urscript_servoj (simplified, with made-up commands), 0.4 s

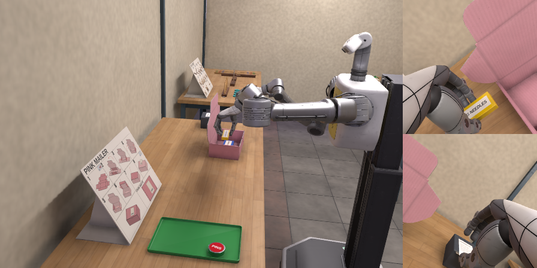R joints 5 39 9 132 25 -66 23, 593 -431 192, 53 0 -85, 85 -1 53, 32, tips 15 27 134, 25 75 135, 7 75 136, -11 75 132. L joints 82 44 -81 123 49 -87 101, 609 32 172, 0 0 -100, -100 -4 0, 27, tips 15 -26 134, 25 -70 135, 7 -70 136, -11 -70 131. Torso joints 687. Base. Camera 376 1650 784, 20 -91 -36, -97 -22 3
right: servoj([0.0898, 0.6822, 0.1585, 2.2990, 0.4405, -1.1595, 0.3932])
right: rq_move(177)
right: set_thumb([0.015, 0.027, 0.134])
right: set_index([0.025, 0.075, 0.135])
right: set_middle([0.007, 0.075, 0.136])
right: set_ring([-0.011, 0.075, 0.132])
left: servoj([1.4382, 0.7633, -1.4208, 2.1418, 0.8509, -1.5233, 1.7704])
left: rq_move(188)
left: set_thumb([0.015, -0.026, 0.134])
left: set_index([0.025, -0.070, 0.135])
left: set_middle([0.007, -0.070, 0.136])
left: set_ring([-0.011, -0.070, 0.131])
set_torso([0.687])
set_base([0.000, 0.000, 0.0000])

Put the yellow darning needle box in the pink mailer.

right: servoj([0.0931, 0.6856, 0.1601, 2.3018, 0.4441, -1.1644, 0.3956])
right: set_thumb([0.014, 0.027, 0.135])
left: servoj([1.5042, 0.5143, -1.4267, 1.9517, 0.8764, -1.5535, 1.8001])
left: rq_move(224)
left: set_thumb([0.015, -0.039, 0.132])
left: set_index([0.024, -0.064, 0.134])
left: set_middle([0.006, -0.067, 0.134])
left: set_ring([-0.011, -0.067, 0.131])
set_torso([0.685])
set_base([0.000, 0.000, -0.0002])
